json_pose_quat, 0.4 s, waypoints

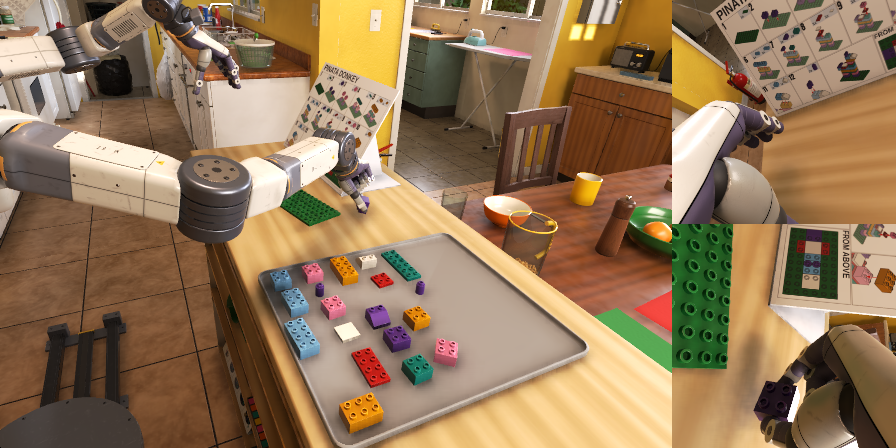R 742 -374 34, 36 -33 -87, 68 74 1, 14, tips 15 26 124, 15 67 125, 6 44 63, -10 42 57, -21 41 52. L 624 32 247, 0 0 -100, -100 0 0, 96, tips 15 12 123, 21 -106 124, 4 -106 125, -13 -107 122, -28 -104 102. Camera 29 -944 495, 64 59 -50, 69 -72 4
{"right": {"position": [0.742, -0.374, 0.034], "rotation": [0.237, 0.352, 0.901, -0.090], "gripper": 0.014, "thumb": [0.015, 0.026, 0.124], "index": [0.015, 0.067, 0.125], "middle": [0.006, 0.044, 0.063], "ring": [-0.010, 0.042, 0.057], "little": [-0.021, 0.041, 0.052]}, "left": {"position": [0.624, 0.032, 0.247], "rotation": [0.000, 0.708, -0.706, 0.000], "gripper": 0.096, "thumb": [0.015, 0.012, 0.123], "index": [0.021, -0.106, 0.124], "middle": [0.004, -0.106, 0.125], "ring": [-0.013, -0.107, 0.122], "little": [-0.028, -0.104, 0.102]}}

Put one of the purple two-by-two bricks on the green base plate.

{"right": {"position": [0.733, -0.379, 0.034], "rotation": [0.112, 0.447, 0.886, -0.056], "gripper": 0.000, "thumb": [0.016, 0.044, 0.119], "index": [0.017, 0.050, 0.120], "ring": [-0.011, 0.042, 0.056], "little": [-0.021, 0.041, 0.051]}, "left": {"position": [0.624, 0.032, 0.248], "rotation": [0.000, 0.706, -0.708, 0.000]}}
